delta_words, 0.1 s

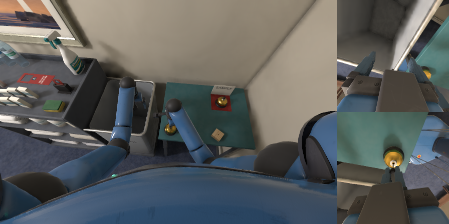R 14 755 328, -5 100 4, 27 5 -96, 14. L -203 740 439, 0 100 0, 99 0 12, 94. Base. Camera 1668, 0 88 48, 100 0 0

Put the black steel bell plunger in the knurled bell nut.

R down 8 tipaway 0 close 14 L right 0 B500500500
